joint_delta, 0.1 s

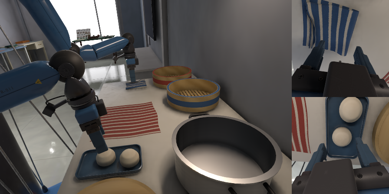R joints -18 -15 118 0 -96 0, 357 -123 84, 13 4 -99, 32 -95 0, 68. L joints 38 10 89 0 -99 -30, 413 476 67, 1 0 -100, 14 -99 0, 68. Torso joints 713. Base. Camera 512 -518 390, -3 91 -42, 100 -1 -9

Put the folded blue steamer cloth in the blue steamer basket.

R499500500500500501500 L472505442470566535500
